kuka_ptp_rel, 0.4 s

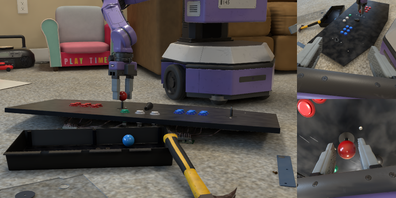R joints 108 127 46 110 -96 -72 -5, 244 -580 97, 10 -9 -99, -31 94 -11, 47. L joints 132 37 20 115 57 -56 36, 429 64 340, -7 -94 -32, -93 18 -33, 94. Torso joints 96. Camera 1527 -1070 389, -89 41 -22, 42 91 -1

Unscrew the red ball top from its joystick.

R: PTP_REL {A1 3.39, A2 1.84, A3 -1.29, A4 -0.12, A5 -0.88, A6 -2.67, A7 50.69}
L: PTP_REL {A1 -0.13, A2 -0.02, A3 0.02, A4 -0.05, A5 0.01, A6 0.03, A7 -0.10}
